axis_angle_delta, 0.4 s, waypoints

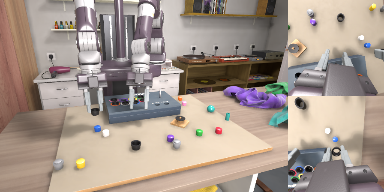R 514 -192 90, 15 1 -99, 9 -100 1, 30. L 526 -34 84, 41 -15 -90, -31 -95 2, 43. Base. Camera 1133 -192 353, -90 26 -34, 28 96 0

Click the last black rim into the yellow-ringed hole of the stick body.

right position: -9.0 9.1 1.3; rotation: 0.04 0.05 1.00 13.4; gripper: 0.0
left position: 10.8 -3.7 -1.2; rotation: -0.08 -0.27 -0.96 17.3
base: 0.0 0.0 0.0
